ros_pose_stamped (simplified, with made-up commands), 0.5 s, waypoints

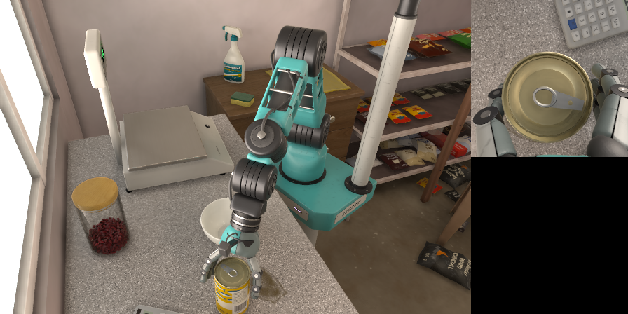R 540 250 77, 43 21 -88, 44 -90 1, 93, tips 0 -54 123, 19 54 124, 0 54 124, -19 54 124. Camera 814 589 732, -51 -61 -60, -77 64 0
pose: {position: {x: 0.5402, y: 0.2499, z: 0.0774}, orientation: {x: -0.944, y: -0.218, z: -0.242, w: 0.053}}
gripper: {position: 0.0933}
thumb: {thumb_x: 0.0000, thumb_y: -0.0540, thumb_z: 0.1232}
index: {index_x: 0.0193, index_y: 0.0542, index_z: 0.1237}
middle: {middle_x: 0.0000, middle_y: 0.0542, middle_z: 0.1237}
ring: {ring_x: -0.0193, ring_y: 0.0542, ring_z: 0.1237}

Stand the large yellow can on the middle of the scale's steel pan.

pose: {position: {x: 0.5399, y: 0.2497, z: 0.0776}, orientation: {x: -0.944, y: -0.218, z: -0.242, w: 0.053}}
gripper: {position: 0.0787}
thumb: {thumb_x: 0.0000, thumb_y: -0.0479, thumb_z: 0.1219}
index: {index_x: 0.0193, index_y: 0.0454, index_z: 0.1233}
middle: {middle_x: 0.0000, middle_y: 0.0454, middle_z: 0.1233}
ring: {ring_x: -0.0193, ring_y: 0.0454, ring_z: 0.1233}
